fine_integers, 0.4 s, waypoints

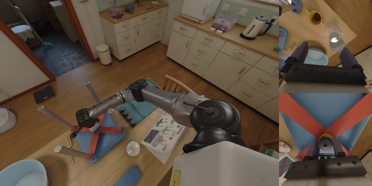R 536 -160 106, 0 0 -100, 97 -24 0, 40. L 360 330 310, 0 0 -100, 0 100 0, 94. Base. Camera 188 -67 807, 22 -54 -81, -92 -38 0
53608,-15961,10586,-24697,-19406,-77,4015,36011,32981,30974,3,-31416,0,9400,0,0,0

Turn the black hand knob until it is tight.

53629,-15900,10644,-22719,-21682,-75,4599,36024,32954,30980,1,-31412,-5,9400,4,18,1
